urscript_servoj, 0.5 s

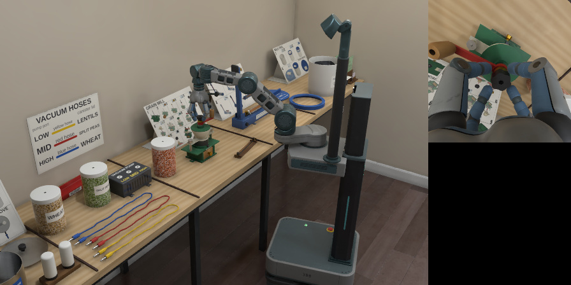R joints -31 21 41 49 42 91 -90, 668 115 243, -1 1 -100, 54 84 0, 47, tips 0 -33 158, 33 0 157, 0 33 157, -33 0 157. Torso joints 580. Base. Camera -208 2337 1280, 30 -84 -45, -94 -33 -1
servoj([-0.5414, 0.3747, 0.7076, 0.8601, 0.7371, 1.5804, -1.5759])
rq_move(180)
set_thumb([0.000, -0.033, 0.158])
set_index([0.033, 0.000, 0.157])
set_middle([0.000, 0.033, 0.157])
set_ring([-0.033, 0.000, 0.157])
set_torso([0.580])
set_base([0.000, 0.000, 0.0000])

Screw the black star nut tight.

servoj([-0.6933, 0.6319, 0.7072, 0.8614, 0.2965, 1.5773, -2.3907])
rq_move(181)
